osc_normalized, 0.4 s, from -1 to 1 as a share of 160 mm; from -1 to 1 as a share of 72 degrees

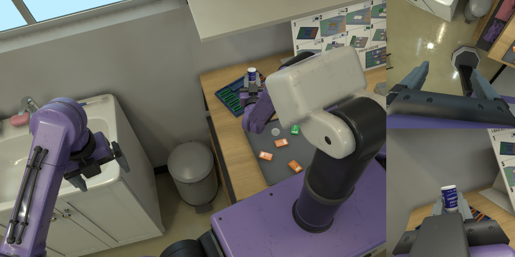R 656 -223 928, 89 -45 -3, -45 -89 0, 31. L 340 341 1205, 0 0 -100, 0 -100 0, 94. Base. Camera -71 197 1827, 56 -12 -82, -39 -91 -14

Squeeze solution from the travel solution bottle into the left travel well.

[0.000, 0.000, 0.000, 0.000, 0.000, 0.000, 0.98, 0.000, 0.000, 0.000, 0.000, 0.000, 0.000, -1.00, 0.000, 0.000, 0.000]
